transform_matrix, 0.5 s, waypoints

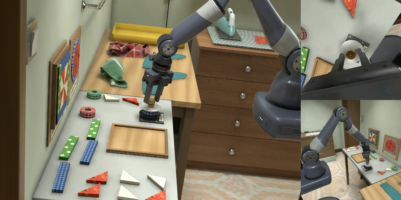R 570 -35 77, 14 -8 -99, -78 -62 -6, 44. Base. Camera 728 1629 736, -9 -93 -37, -99 5 11
matrix: 0.606 -0.784 0.137 0.570 -0.782 -0.618 -0.081 -0.035 0.148 -0.057 -0.987 0.077; gripper: 0.044
base: 0.000 0.000 0.000

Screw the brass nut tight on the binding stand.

matrix: 0.265 -0.964 -0.007 0.571 -0.964 -0.265 0.001 -0.034 -0.003 0.007 -1.000 0.076
